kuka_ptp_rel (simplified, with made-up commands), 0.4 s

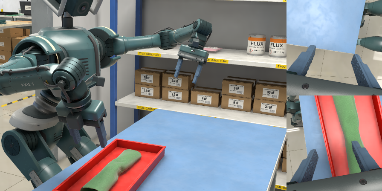R joints 85 79 -73 80 112 -102 -89, 419 -465 109, -1 41 -91, 100 7 2, 65. L joints 95 51 -78 94 116 -99 -41, 445 201 150, -18 -33 -93, -98 3 18, 69. Torso joints 262. Base. Camera 944 -1285 490, -40 88 -26, 91 42 2

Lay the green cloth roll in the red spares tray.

R: PTP_REL {A1 2.75, A2 8.98, A3 3.88, A4 11.06, A5 -3.51, A6 -5.88, A7 2.92}
L: PTP_REL {A1 -0.03, A2 -0.07, A3 -0.02, A4 -0.12, A5 -0.02, A6 -0.01, A7 -0.06}
